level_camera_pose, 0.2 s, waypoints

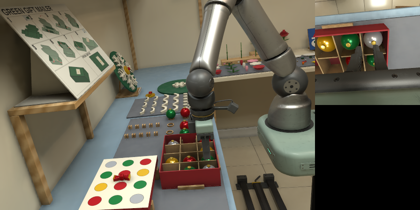R 86 450 732, 0 100 0, -10 0 -100, 21. Base. Camera 551, -5 35 94, 99 14 0
R521612433500600500490500400021 B500500500

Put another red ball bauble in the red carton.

R520610444500600500491500400021
